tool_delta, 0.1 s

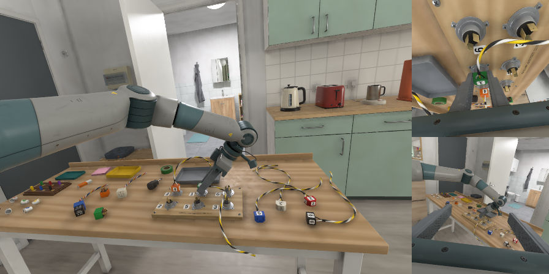R 223 69 56, -53 7 85, 85 0 53, 128. L -59 371 606, -63 76 12, -18 1 -98, 29. Camera 1233, -3 28 96, 99 12 0

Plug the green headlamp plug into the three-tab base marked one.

R500502501500500500500 L498500498499501501471
